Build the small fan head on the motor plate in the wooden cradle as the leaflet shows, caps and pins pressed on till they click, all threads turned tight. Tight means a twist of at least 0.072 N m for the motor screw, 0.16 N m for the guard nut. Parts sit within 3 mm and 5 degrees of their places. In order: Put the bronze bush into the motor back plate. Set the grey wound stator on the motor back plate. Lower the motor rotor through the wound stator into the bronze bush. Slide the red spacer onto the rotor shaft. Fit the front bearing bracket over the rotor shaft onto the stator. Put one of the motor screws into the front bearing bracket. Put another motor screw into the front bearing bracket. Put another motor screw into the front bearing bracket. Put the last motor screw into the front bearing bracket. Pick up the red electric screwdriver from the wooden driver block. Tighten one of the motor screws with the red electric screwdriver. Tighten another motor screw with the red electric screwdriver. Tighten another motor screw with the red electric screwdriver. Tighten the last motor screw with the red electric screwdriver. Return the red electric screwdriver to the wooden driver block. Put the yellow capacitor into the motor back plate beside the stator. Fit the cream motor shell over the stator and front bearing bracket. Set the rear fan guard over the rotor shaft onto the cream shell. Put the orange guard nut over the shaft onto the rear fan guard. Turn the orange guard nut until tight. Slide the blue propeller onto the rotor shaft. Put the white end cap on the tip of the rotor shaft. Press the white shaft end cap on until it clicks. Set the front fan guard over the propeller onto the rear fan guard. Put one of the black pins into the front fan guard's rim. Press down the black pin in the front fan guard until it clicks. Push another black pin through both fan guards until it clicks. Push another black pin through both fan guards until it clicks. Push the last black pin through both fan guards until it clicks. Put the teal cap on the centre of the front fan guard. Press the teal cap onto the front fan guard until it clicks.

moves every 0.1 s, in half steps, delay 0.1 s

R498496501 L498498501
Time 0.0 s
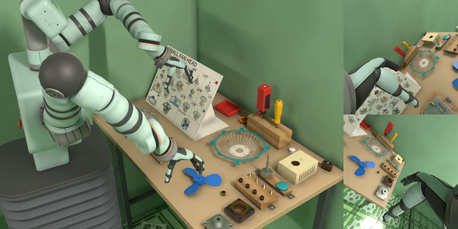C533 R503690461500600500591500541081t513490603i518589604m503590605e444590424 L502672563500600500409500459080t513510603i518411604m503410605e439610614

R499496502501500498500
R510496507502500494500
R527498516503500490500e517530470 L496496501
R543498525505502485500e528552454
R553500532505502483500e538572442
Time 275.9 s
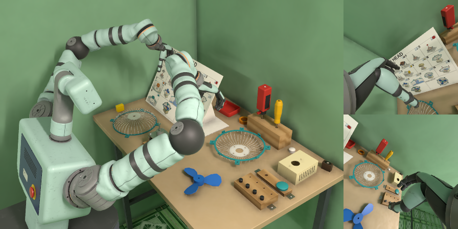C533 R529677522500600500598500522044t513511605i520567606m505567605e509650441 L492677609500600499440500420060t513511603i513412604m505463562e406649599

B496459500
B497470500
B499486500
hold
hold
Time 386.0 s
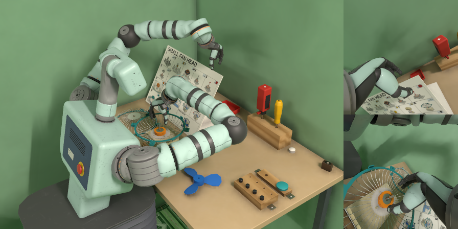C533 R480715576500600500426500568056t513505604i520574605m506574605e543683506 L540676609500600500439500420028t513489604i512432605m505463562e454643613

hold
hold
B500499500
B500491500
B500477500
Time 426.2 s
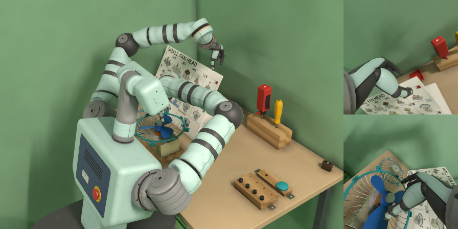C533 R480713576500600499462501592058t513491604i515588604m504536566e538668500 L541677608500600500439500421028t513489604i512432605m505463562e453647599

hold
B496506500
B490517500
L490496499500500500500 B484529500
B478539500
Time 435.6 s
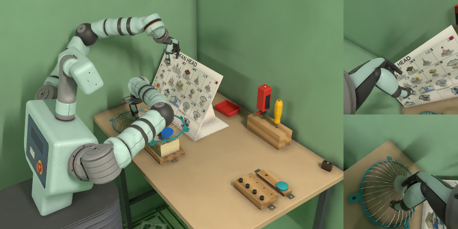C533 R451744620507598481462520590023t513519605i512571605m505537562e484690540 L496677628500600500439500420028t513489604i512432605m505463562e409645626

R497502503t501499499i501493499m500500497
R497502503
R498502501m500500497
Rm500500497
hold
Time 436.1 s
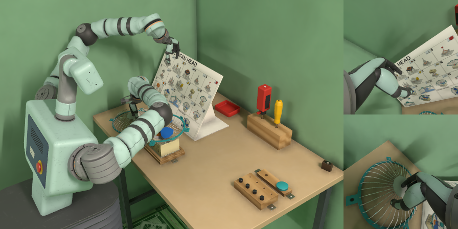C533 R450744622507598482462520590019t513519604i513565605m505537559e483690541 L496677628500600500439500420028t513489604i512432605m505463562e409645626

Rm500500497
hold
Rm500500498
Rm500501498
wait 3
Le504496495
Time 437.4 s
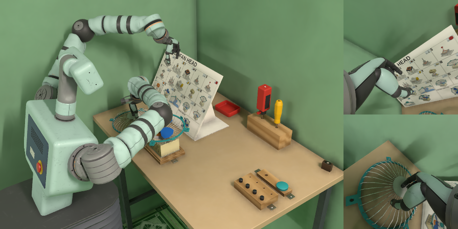C533 R450744622507598482462520590020t513519604i513565605m505538554e483690541 L496677628500600500439500420028t513489604i512432605m505463562e407638620

Le502468451
Ri501499500 Le505470447
Le507482462
hold
L498496499
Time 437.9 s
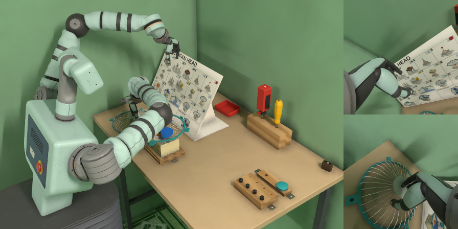C533 R450744622507598482462520590020t513519604i513565605m505538554e483690541 L496677628500600500439500420028t513489604i512432605m505463562e406629608

hold
hold
Ri500499500
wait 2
R499476496 L488498513
R502446494 L476498531e484512535
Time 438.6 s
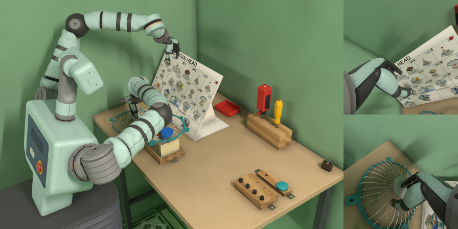C533 R450744622507598481462520590020t513519604i513566605m505538554e483690541 L496677629500600500439500420028t513489604i512432605m505463562e406628608

R503414490 L463496547e472520554
R504394487 L456498558e466524559
R508386481 L464498546e475524549
R512392474 L478496527e488520532
R521412463 L491498510e499514516
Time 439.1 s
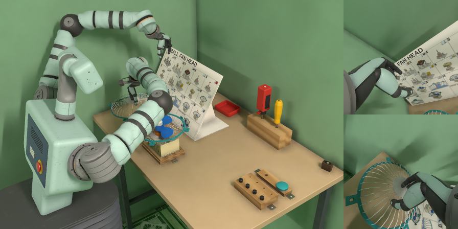C533 R452716618508598481462521590020t513519604i513566605m505538554e485674537 L486677642500600500439500420028t513489604i512432605m505463562e397633621

R532430449
R544448429
R553464413500500500500e562480424
R557478404e562486416
R560486401
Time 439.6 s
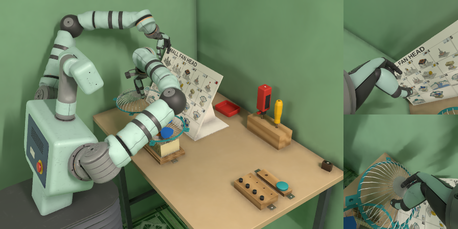C533 R463705601508598482462520591020t513519604i513566605m505538554e496667524 L486677643500600500439500420028t513489604i512432605m505463562e396634622

R561490399
R560496401
R555498412
R545504426
R530520448
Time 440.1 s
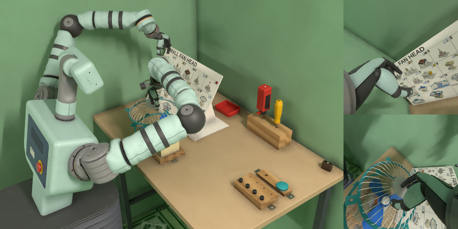C533 R480704574508598482462520591020t513519604i513566605m505538554e510668494 L487677642500600500439500420028t513489604i512432605m505463562e396634622

R517532470
R508534486
R501528496
R498514499
hold
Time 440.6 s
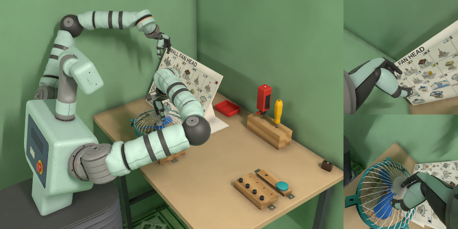C533 R483712571508598481462520590020t513519604i513566605m505538554e513673490 L487677643500600500439500420028t513489604i512432605m505463562e396634622

hold
hold
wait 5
R496498499 L496498501
hold
hold
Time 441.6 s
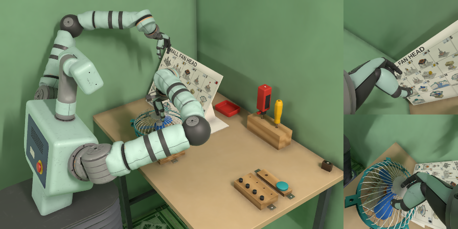C533 R482712571508598481462520590020t513519604i513566605m505538554e513673490 L486677643500600500439500420028t513489604i512432605m505463562e396634622

R498496499
hold
R499496498 L497496497
R502496494504502501500
R504498493505500504500
R504498493503500505500
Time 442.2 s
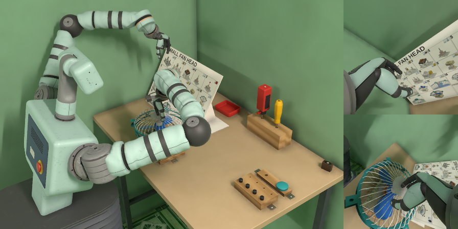C533 R483712570507598483462518591020t513519604i513566605m505538554e513674489 L486677643500600500439500420028t513489604i512432605m505463562e396634622

R502498494503500503500
R499496496
R499496498500500500500
hold
hold
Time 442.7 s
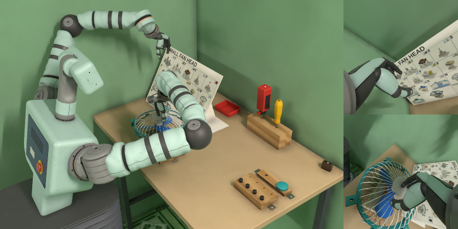C533 R483712570506599484462517591020t513519604i513566605m505538554e513675487 L486677643500600500439500420028t513489604i512432605m505463562e396634622

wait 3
R499500498
R499504498
R499506498500498500500
R499504498
hold
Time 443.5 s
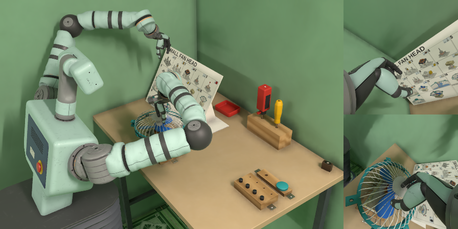C533 R484714570506599484461517591020t513519604i513566605m505538554e514676487 L486677643500600500439500420028t513489604i512432605m505463562e396634622

R499500498
R499502498
R498502499
R498500499
R498500499
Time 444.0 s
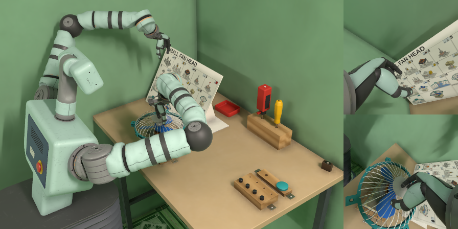C533 R484715570506599484461517591020t513519604i513566605m505538554e514677487 L486677643500600500439500420028t513489604i512432605m505463562e396634622

hold
hold
hold
hold
R499498496503500503500m500499501
R499498496505500504500t499497501i500499500m500499504
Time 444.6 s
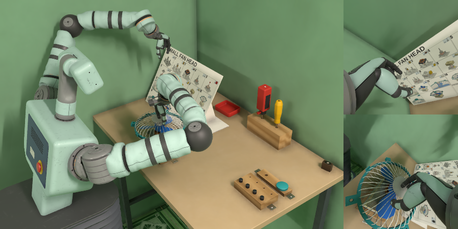C533 R484716570505599485461516591020t513519604i513566605m505538554e514677487 L486677643500600500439500420028t513489604i512432605m505463562e396634622

Rt499493501i500501500m500500505
R499496498502500501500t499493501i500502500m500500505
R499496496506500502500t500494500m500500505
R499496496512502503500t500495500
R499498496513502504500
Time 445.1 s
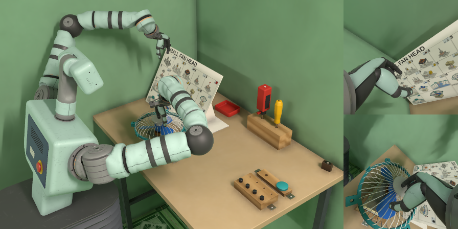C533 R484716569503599489461511591028t513512604i513568606m505537561e514678485 L486677643500600500439500420028t513489604i512432605m505463562e396634622

R499498496512500503500t500499500
R499496496513500506500
R499496496515500506500
R501494496515500505500t500502500
R501496496513500506500t500507500i500494500m500500499
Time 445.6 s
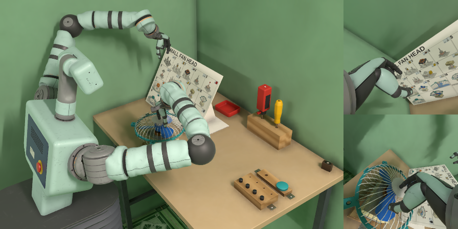C533 R484715569498600503461496592031t513509604i513569605m505537562e515684478 L486677643500600500439500420028t513489604i512432605m505463562e396634622

R499496498513500506500t500509499i500493499m500500497
R499496498513500506500t500501500i500501500m500500501
R498496499512500503500t500498500m500500501
R498496499510500503500i500504500
R498492499504500501500t500496500
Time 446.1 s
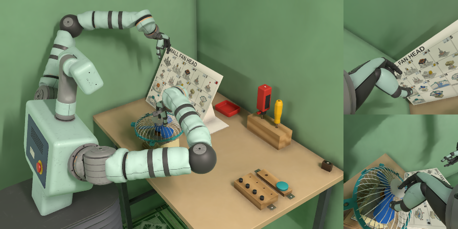C533 R484714569494599514462485591027t513513604i513567605m505537562e516687473 L486677643500600500439500420028t513489604i512432605m505463562e396634622

R498490499498498499500t500496500
R498484499496498499500t500498500
R498482499496500499500t500500501
Rt500501500
R496494499
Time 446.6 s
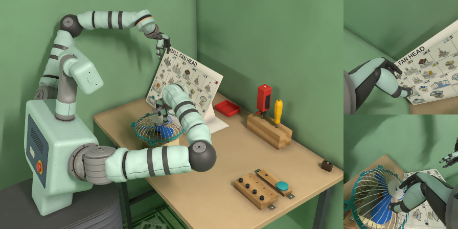C533 R484711569495599511461487591029t513510605i513567605m505537562e516685474 L486677643500600500439500420028t513489604i512432605m505463562e396634622

hold
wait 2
R498486499
R499478498
R499482498
R498492499
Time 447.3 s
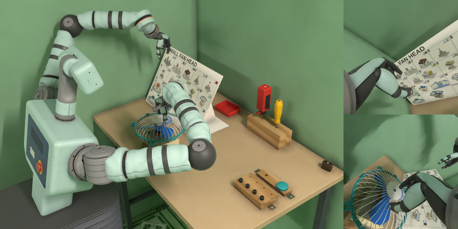C533 R484709569494599511461487591029t513511604i513567605m505537562e515684474 L486677643500600500439500420028t513489604i512432605m505463562e396634622

hold
hold
hold
Rt500498501i501503501m500500504
Rt500491501i503511501m499504519
Rt500484500i504514501m499522537
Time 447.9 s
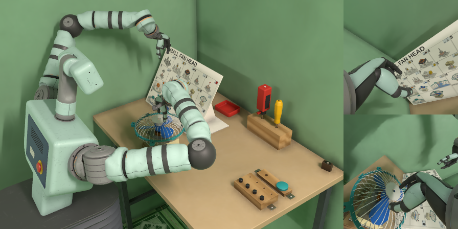C533 R484708569495599511461487591033t513508605i514572606m505537568e515683475 L486677643500600500439500420028t513489604i512432605m505463562e396634622

Rt500482498i505517498m499544537
Rt500487498i505512498m500547523
Rm502530506
Rm501516500
Rm501507500
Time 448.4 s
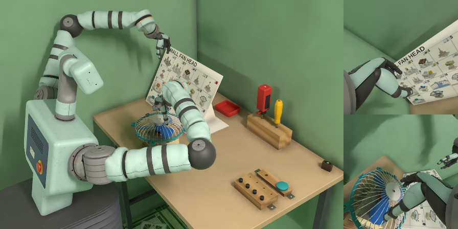C533 R484709569494599511461487591081t513490603i520589604m505585605e515683475 L486677643500600500439500420028t513489604i512432605m505463562e396634622

hold
R501496496t500506501i500497501m500496500
R515498486498502499500t500511501i500492501m500489500
R533502472498506499500t500514501i500489501m500488500
R556504452498508499500t500512500i500488500m500488500
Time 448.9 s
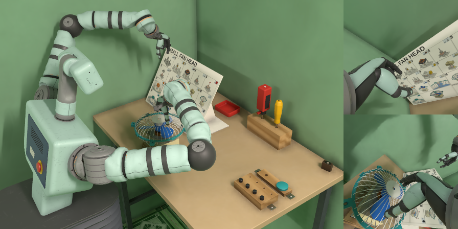C533 R488709566495599511463488592068t513500605i520581606m505580605e515684471 L486677643500600500439500420028t513489604i512432605m505463562e396634622

R575508437496510499500t500511500i500489500m500488500
R585514431496512499500t500512500i500489500m500488500
R587520430495512496500t500514500i500488500m500488500e482502432
R585526429495512496500t500511500i500489500m500488500e480500440
R583532431494514498500t500503500m500495500
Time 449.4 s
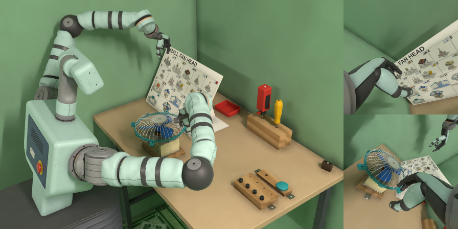C533 R511714547497600508473491596033t513518605i520564606m505562605e511685451 L486677643500600500439500420028t513489604i512432605m505463562e396634622

R582536433494514498500t500503500i500494500m500496500
R582540433494514498500t500503499i500497499m500498499
R582540433494514498500t501513497i499494499m500493498
R582540434495512496500t500501500i500499500m500499500
R582540434495512496500t501507498i500495499m500496499
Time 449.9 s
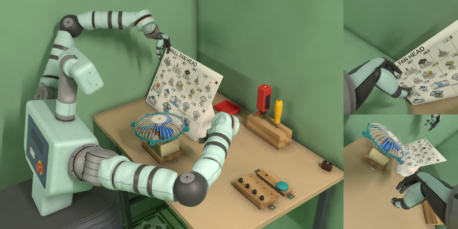C533 R534726529499600504485496599017t513526603i519556605m505555604e506687440 L486677643500600500439500420028t513489604i512432605m505463562e396634622

R580538434494514498500t499495501i501502500m500502501
R572536440494512498500
R561532449495510496500i500503501
R541528468e503510505
R519524485m500501500
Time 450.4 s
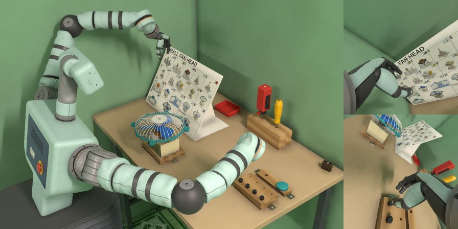C533 R553736514500600501495499600023t512521604i520558605m505557605e505691439 L486677642500600500439500420028t513489604i512432605m505463562e396634622

R506512495498502499500
hold
hold
hold
hold
hold
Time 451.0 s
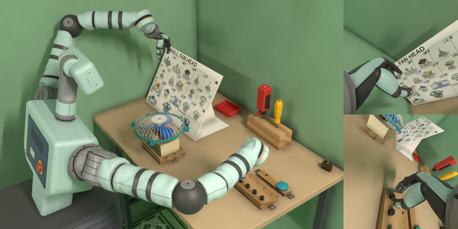C533 R554738513500600500496500600024t512521604i520558605m505558605e505691439 L486677643500600500439500420028t513489604i512432605m505463562e396634622

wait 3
R495496503
hold
R498496501
hold
hold
R498508499
R500520500501500498500
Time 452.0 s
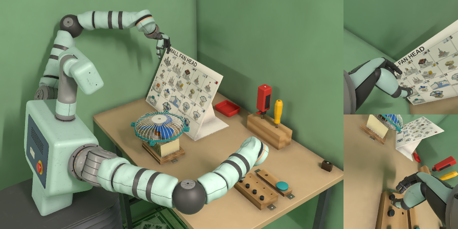C533 R554738513500600500496500600024t512521604i520558605m505558605e505691439 L486677643500600500439500420028t513489604i512432605m505463562e396634622

R499522502
R498516501
R498506501
hold
hold
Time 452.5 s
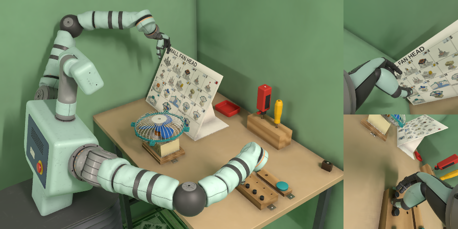C533 R554743514501600500496500600024t512521604i520558605m505558605e506693439 L486677643500600500439500420028t513489604i512432605m505463562e396634622

Rt500502500i500497500m500498500
Rt500505500i500495500m500495500
Ri500495500
Rt500504500i500494500m500495500
Rt500504500i500494500m500495500
Ri500494500m500495500
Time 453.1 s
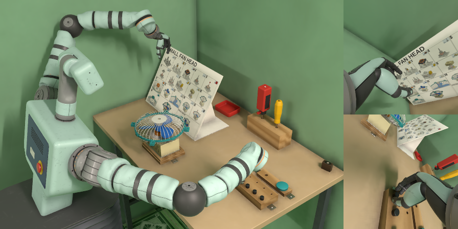C533 R554743514501600500496500600013t513526604i520551606m505552605e506693439 L486677643500600500439500420028t513489604i512432605m505463562e396634622

Rt500504500i500494500m500495500
Rt500499500i500499499m500495500
Rm500495500
R498498499t501507498i499495498m500498498
Rt502514496i499492498m500497498
